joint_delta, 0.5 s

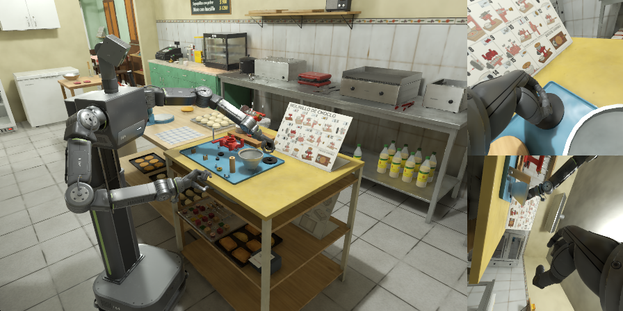R joints 27 45 -57 106 -102 -15 86, 553 -78 125, 97 17 -19, -7 89 45, 26, tips 13 13 91, 13 66 91, 6 37 62, -8 34 56, -18 33 50. L joints 84 49 -115 60 69 -27 78, 675 415 56, 21 -27 -94, -79 -61 0, 0, tips 14 -34 90, 16 -43 92, 5 -36 61, -8 -34 55, -18 -33 49. Torso joints 802. Base. Camera 1056 -1084 765, -33 84 -42, 93 35 -3

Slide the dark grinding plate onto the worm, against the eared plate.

R500500500500500500500501t500500500i500500500m500500499r500500500l500500499 L509507502511498490499500t500498499i500504498m500500497r500500497l500499497 B500500500
